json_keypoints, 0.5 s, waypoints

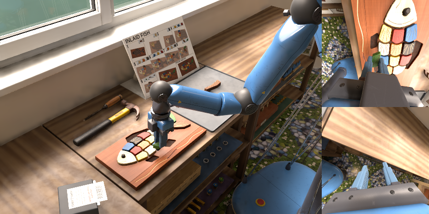R 442 -292 200, 47 -10 -87, 64 -65 42, 42. L 274 632 72, 1 -1 -100, 100 2 1, 20. Base. Camera -441 1143 876, 66 -47 -59, -58 -82 1
{"right": {"points": [385.3, -280.8, 305.0, 422.6, -272.3, 187.2, 461.9, -312.3, 212.9]}, "left": {"points": [272.8, 633.0, 192.2, 293.6, 632.4, 72.3, 253.5, 631.5, 72.1]}, "base": [0.0, 0.0, 0.000]}

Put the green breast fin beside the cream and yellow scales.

{"left": {"points": [259.2, 676.0, 175.9, 277.2, 678.2, 56.0, 242.9, 673.5, 55.8]}, "base": [0.0, -0.1, 0.000]}
